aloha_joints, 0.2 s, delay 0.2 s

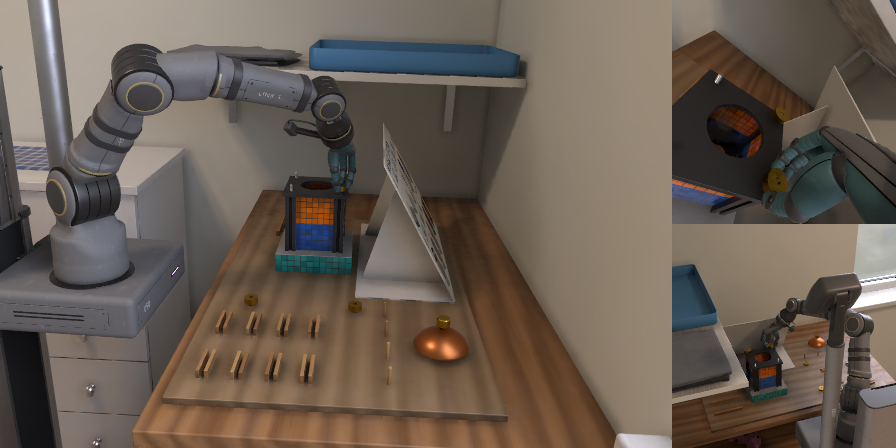R joints 34 34 63 87 -3 50 -49, 509 184 997, 0 -1 -100, 38 92 -1, 18, tips 12 24 104, 20 55 105, 6 54 105. Torso joints 494. Base. Camera 579 -1007 1344, -6 94 -34, 100 8 3
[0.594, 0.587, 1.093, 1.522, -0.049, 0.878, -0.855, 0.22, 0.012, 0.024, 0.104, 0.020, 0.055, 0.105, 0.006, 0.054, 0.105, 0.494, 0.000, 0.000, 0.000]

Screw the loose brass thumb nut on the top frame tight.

[0.224, 0.208, 0.671, 1.776, -0.336, 0.583, 0.321, 0.04, 0.016, 0.033, 0.102, 0.019, 0.049, 0.103, 0.006, 0.049, 0.103, 0.494, 0.000, 0.000, 0.000]
